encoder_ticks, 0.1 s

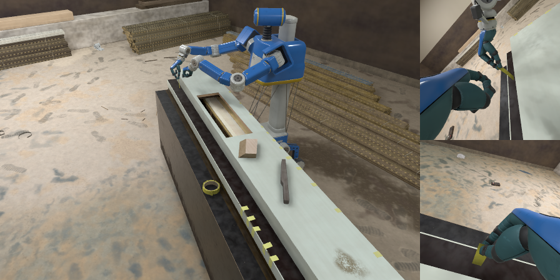R joints 42 54 -26 88 62 -72 48, 665 -267 797, -7 40 -91, 96 -21 -17, 0, tips 16 39 124, 18 51 126, 6 45 63. L joints 66 26 -45 80 71 -63 -8, 633 -83 843, 6 -12 -99, -44 89 -14, 0, tips 33 -78 94, 29 -110 121, 5 -40 64. Torso joints 445. Base. Camera 1217 2132 1786, -27 -80 -54, -95 32 0
2529,2666,1748,3049,2757,1231,2594,0,16,39,124,18,51,126,6,45,63,2795,2345,1538,2964,2856,1329,1954,0,33,-78,94,29,-110,121,5,-40,64,445,0,0,2048

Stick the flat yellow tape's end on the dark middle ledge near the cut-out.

2530,2666,1747,3050,2755,1230,2595,0,17,50,120,18,40,121,6,45,63,2794,2346,1539,2965,2857,1329,1953,0,33,-78,94,29,-110,121,6,-40,65,445,0,-29,2048
